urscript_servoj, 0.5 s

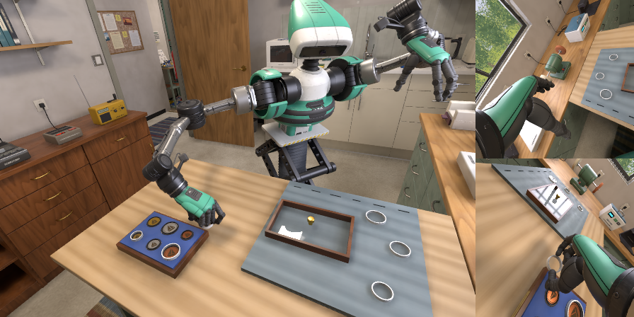R joints 124 101 -117 75 124 -77 -81, 377 -587 55, 0 1 -100, 64 77 1, 21, tips 17 22 107, 17 70 108, 7 45 63, -10 43 56, -22 42 51. L joints 124 27 -73 99 79 -102 68, 493 27 363, 0 0 -100, -100 0 0, 96, tips 15 12 123, 21 -106 124, 4 -106 125, -13 -107 122, -28 -104 102. Torso joints 197. Base. Camera 905 -671 564, -81 31 -49, 39 92 -8
servoj([2.1708, 1.7697, -2.0459, 1.3098, 2.1565, -1.3520, -1.4123]) # right
rq_move(200) # right
set_thumb([0.017, 0.022, 0.107]) # right
set_index([0.017, 0.070, 0.108]) # right
set_middle([0.007, 0.045, 0.063]) # right
set_ring([-0.010, 0.043, 0.056]) # right
set_little([-0.022, 0.042, 0.051]) # right
servoj([2.1616, 0.4791, -1.2782, 1.7201, 1.3853, -1.7774, 1.1926]) # left
rq_move(0) # left
set_thumb([0.015, 0.012, 0.123]) # left
set_index([0.021, -0.106, 0.124]) # left
set_middle([0.004, -0.106, 0.125]) # left
set_ring([-0.013, -0.107, 0.122]) # left
set_little([-0.028, -0.104, 0.102]) # left
set_torso([0.197])
set_base([0.000, 0.000, 0.0000])

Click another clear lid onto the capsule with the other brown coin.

servoj([2.1116, 1.6134, -2.1258, 0.9510, 2.3158, -1.4195, -1.6470]) # right
rq_move(240) # right
set_thumb([0.016, 0.027, 0.105]) # right
set_index([0.018, 0.063, 0.106]) # right
set_middle([0.007, 0.045, 0.064]) # right
servoj([2.1621, 0.4793, -1.2778, 1.7204, 1.3859, -1.7782, 1.1926]) # left
set_base([0.000, 0.000, 0.0003])
